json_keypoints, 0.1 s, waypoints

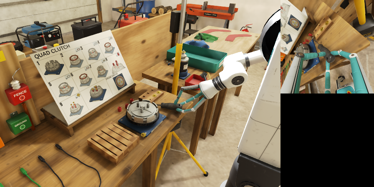R 352 -327 20, 70 24 -67, -64 -20 -74, 22, tips 0 -13 196, 15 11 199, -16 12 199. Base. Camera 59 414 591, 48 -69 -54, -82 -57 0
{"arm": {"points": [268.1, -355.3, 101.4, 365.2, -322.4, 35.7, 338.5, -330.7, 5.1], "thumb": [0.0, -12.7, 196.0], "index": [15.3, 11.2, 198.6], "middle": [-16.0, 11.8, 198.9]}, "base": [0.0, 0.0, 0.000]}

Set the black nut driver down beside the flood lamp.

{"arm": {"points": [268.6, -355.4, 94.0, 368.2, -321.5, 31.0, 335.9, -331.7, -5.7], "thumb": [0.0, 11.3, 186.0], "index": [-22.7, -12.8, 178.7], "middle": [22.0, -12.2, 178.9]}, "base": [0.1, 0.0, 0.000]}
